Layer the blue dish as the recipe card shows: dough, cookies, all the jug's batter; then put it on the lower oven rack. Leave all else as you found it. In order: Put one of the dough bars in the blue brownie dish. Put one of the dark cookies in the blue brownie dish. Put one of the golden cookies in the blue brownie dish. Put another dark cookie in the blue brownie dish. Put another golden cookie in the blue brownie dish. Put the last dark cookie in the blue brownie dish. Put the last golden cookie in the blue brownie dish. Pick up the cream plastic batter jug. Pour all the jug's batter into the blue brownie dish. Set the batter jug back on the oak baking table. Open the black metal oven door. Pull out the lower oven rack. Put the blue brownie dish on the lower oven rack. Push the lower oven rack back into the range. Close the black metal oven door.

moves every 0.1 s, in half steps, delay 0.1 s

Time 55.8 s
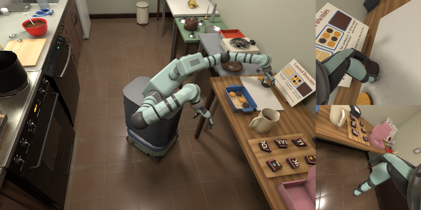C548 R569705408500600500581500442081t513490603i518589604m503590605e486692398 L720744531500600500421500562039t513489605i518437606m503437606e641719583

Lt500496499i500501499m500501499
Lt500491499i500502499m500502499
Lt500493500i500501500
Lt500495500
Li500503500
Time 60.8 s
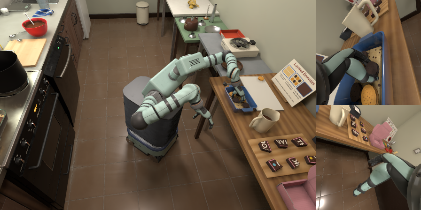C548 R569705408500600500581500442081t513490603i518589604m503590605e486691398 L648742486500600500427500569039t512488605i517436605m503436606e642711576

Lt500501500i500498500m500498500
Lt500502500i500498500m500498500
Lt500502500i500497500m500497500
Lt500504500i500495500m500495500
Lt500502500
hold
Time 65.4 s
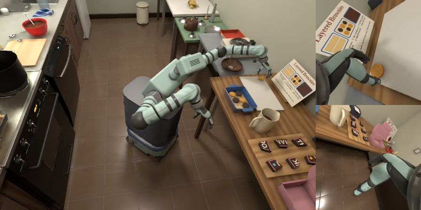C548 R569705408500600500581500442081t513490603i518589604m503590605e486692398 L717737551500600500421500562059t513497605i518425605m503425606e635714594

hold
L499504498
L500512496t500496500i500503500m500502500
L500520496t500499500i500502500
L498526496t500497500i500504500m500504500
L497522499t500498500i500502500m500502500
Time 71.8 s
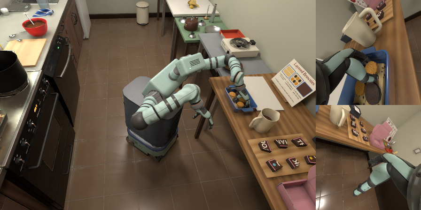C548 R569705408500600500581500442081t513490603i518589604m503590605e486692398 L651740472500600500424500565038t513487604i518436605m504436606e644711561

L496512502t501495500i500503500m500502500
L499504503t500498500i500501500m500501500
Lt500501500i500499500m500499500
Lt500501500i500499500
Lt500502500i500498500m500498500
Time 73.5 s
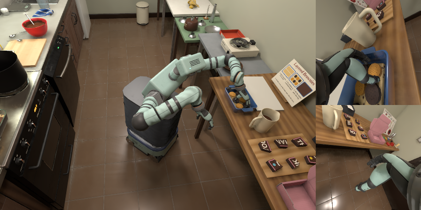C548 R573708409508598520569509428062t513502605i518576606m503577605e488693397 L651735472500600499424501565050t513492605i518430605m504429606e644708560

R530524509544542490500t500511500i500489500m500488500 L513456500486488507500t499513500i500486500m500486500
R530524509545544492500t500512500i500489500m500489500 L523470497477482512500t500516498i500484499m500484499
R528524510546546494500t500509499i500496499m500498499 L531484495467478515500
R528524510547546495500t500499500i500498500m500498500 L535492493463476515500i500494499
R527524508546544498500t500502500i500498500m500497500 L536494492461474516500t500503500
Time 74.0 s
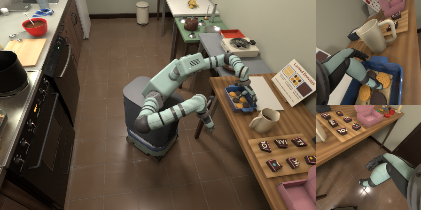C548 R582715413530580553535542416037t513515604i518564605m503565605e491696395 L658728470491596474413505550080t513509603i518411604m504411605e644710565

R525524509545544499500t501510499i500492499m500495500 L539494493459476517500m500499500
R525522509546544501500t500501500i500498500m500499500 L539494493458478515500
R524522512548544504500t500507499i500495499m500497499 L538496491458480515500
R524522512546546505500t499497500i500503500m500501500 L540498490457482516500
R524522510545546508500t500498500i500502500m500500501 L542496489456484514500
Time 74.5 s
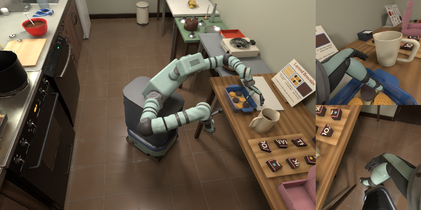C548 R591722416555554564501577436027t513520604i518558605m504561605e495699393 L669727465485576437404505528080t513511603i518411604m504411605e644717571

R524522510546544510500m500501501 L544496488456486514500
R522520511544542511500 L545498487457490516500
R520518512540538511500 L541498487460492514500
R516512509530530509500 L531496490469494510500
R510506506519520506500 L520496494479498507500
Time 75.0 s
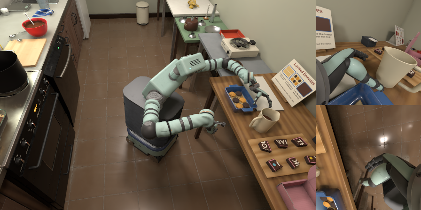C548 R598727418574536557474593474032t513517604i518561605m503562606e499702391 L681726461484545412402500518080t513511603i518411604m504410605e645727573

R502500504511510503500 L508496498488500504500
hold
R498498501
hold
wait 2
R496494502
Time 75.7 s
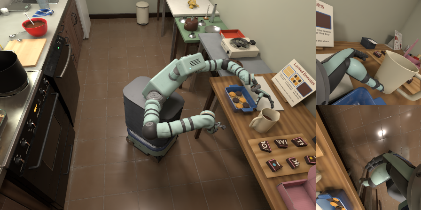C548 R599728418576535556472594480032t513517604i518561605m503562606e500703391 L682726461483541410402500518080t513511603i518411604m504410605e645728573

R495494503 L496496500
hold
L498496501
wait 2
Lt500501500i500499500
Lt500506498i500493497m500496499
Lt498513493i500486492m500489494
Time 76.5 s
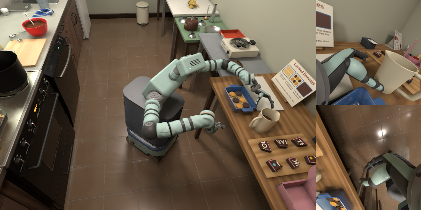C548 R598728418576535556472594480032t513517604i518561605m503562606e499703391 L682725460483541410402500518080t513511603i518410604m504410605e645728573

Lt499516489i500482488m500486491
Lt500515488i500485488m500486490
Lm500488491
Li500495494
Li500498497
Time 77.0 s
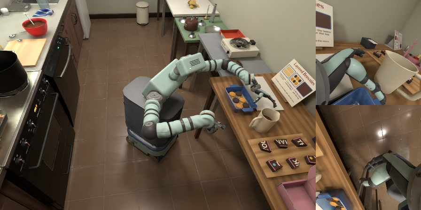C548 R598728418576535556472594480032t513517604i518561605m503562606e499703391 L682725460483541410402500518080t512530590i518391591m503392593e645728573

Lt501501499
Le499484498
Le498466501
L496496502e496456502
Le496458500
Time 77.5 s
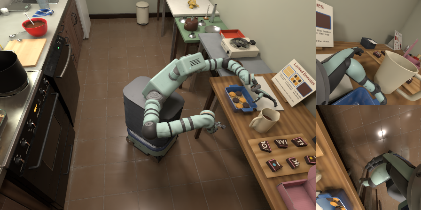C548 R598728418575535556472594480032t513517604i518561605m503562606e499703391 L682726460483541410402500518080t513531589i518390590m503389591e644721574

Le495460496
Le494460497
Le494458492
hold
hold
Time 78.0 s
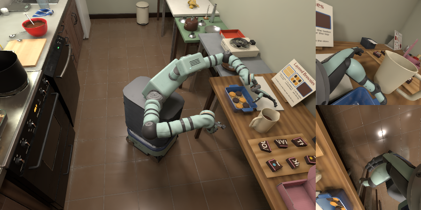C548 R598727418576535556472594480032t513517604i518561605m503562606e499702391 L682725460483540410402500518080t513531589i518390590m503389591e642711575

hold
hold
hold
L497496490499502498500t500498502i500502502m500502502e503498485
L496496475499504498500t500496503m500502501e506498469
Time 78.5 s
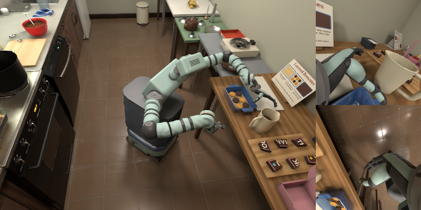C548 R598728418575535556472594480032t513517604i518561605m503562606e499702391 L682725460483541410402500518080t513531589i518390590m503389591e642711574

L494500458500508500500t500499501e509502457
L490504447500510500500t500496503i500503502m500503501e509502445
L487508441t500501500i499500500m500500501
L485510442499504498500m500499500
L486514448i500499499m500499500
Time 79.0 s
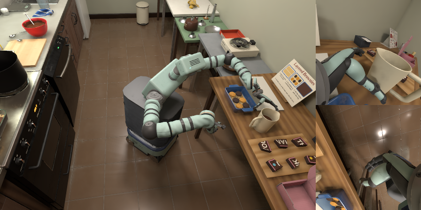C548 R598728418576535556472594480032t513517604i518561605m503562606e499702391 L680727446478541411403500525080t513528592i518393592m503392593e644712561

L486514453t500499501i500503502m500503502
L487512462t500496503i500505504m500505504
L489508472m500505504
L492504481t500496502i500504503m500504503
R499496503 L494500492t500498502m500503502
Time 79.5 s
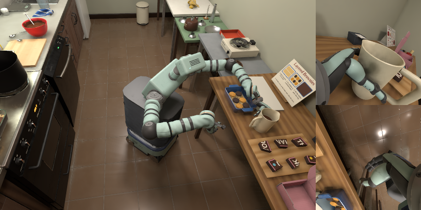C548 R598728418576535556472594480032t513517604i518561605m503562606e499702391 L677731435477541412403501526080t513526594i517397595m503396597e645715552

L496500497t499500500m500501500
L497498499t500498501i500502501m500501500
Lt500497501i500504502m500502501
hold
Lm500502501
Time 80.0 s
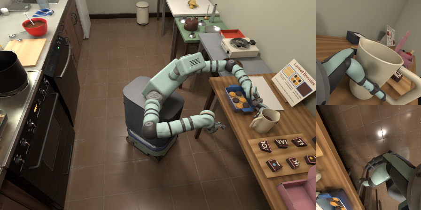C548 R598728418576535556472594480032t513517604i518561605m503562606e499702391 L677731434477541412403501525080t513524595i517401597m504399598e645716551

Lt500498501
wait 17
Lt500501500
Lt500501499i500499499m500499499
Lt500502498i500498498m500498498
Lt500502498i500497498m500497498
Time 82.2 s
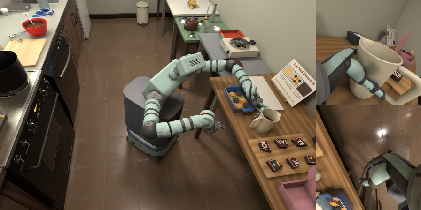C548 R598727418576535556472594480032t513517604i518561605m503562606e499702391 L677731434477540411403501525080t512524594i517401597m504399597e645716551

Lt500502498
L499496503i500498499m500498499
L501496502498500501500t501501499
L501496502
L501496502496500502500
L500496504495500503500
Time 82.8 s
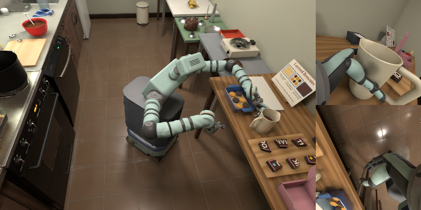C548 R598727418576535556472594480032t513517604i518561605m503562606e499702391 L678731434477539411403500526080t512526592i517398596m503397596e645716551

L500496504496500500500
Lt501499500
hold
hold
Lt500504498i500502503m500504504
Li500508506m500510507
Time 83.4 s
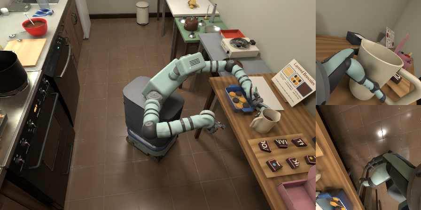C548 R598727418576535556472594480032t513517604i518561605m503562606e499702391 L678731435476537410403501526080t513527591i517398596m503397597e645717552

Li500510507m500511507
Li500513507m500512506
Li500501500m500512503
Lm500511502
Li500497498m500511501
